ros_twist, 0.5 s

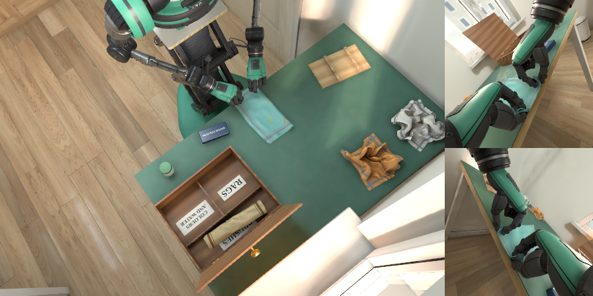R 315 -24 817, 21 15 -97, 76 60 26, 4, tips 16 37 125, 24 56 126, 6 55 125, -10 40 66, -21 39 59. L 317 66 818, 21 -13 -97, -77 59 -24, 2, tips 15 -37 124, 24 -54 126, 6 -55 125, -10 -40 67, -22 -39 60. Base. Camera 953 -352 2203, -34 11 -93, 58 80 -12

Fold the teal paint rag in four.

right_twist: {linear: {x: 0.001, y: -0.001, z: 0.001}, angular: {x: -0.01, y: 0.00, z: 0.00}}
right_gripper: {position: 0.000}
right_thumb: {thumb_x: 0.001, thumb_y: 0.010, thumb_z: -0.003}
right_index: {index_x: 0.001, index_y: -0.013, index_z: -0.001}
right_middle: {middle_x: -0.001, middle_y: -0.013, middle_z: -0.001}
right_ring: {ring_x: 0.000, ring_y: 0.000, ring_z: -0.002}
right_little: {little_x: 0.000, little_y: 0.000, little_z: 0.000}
left_twist: {linear: {x: 0.000, y: 0.000, z: -0.001}, angular: {x: 0.00, y: 0.01, z: -0.01}}
left_gripper: {position: 0.000}
left_thumb: {thumb_x: 0.000, thumb_y: -0.010, thumb_z: 0.001}
left_index: {index_x: 0.000, index_y: 0.008, index_z: -0.001}
left_middle: {middle_x: 0.000, middle_y: 0.012, middle_z: 0.000}
left_ring: {ring_x: 0.000, ring_y: 0.000, ring_z: 0.000}
left_little: {little_x: 0.000, little_y: 0.000, little_z: 0.000}
cmd_vel: {linear: {x: 0.000, y: 0.000}, angular: {z: 0.000}}
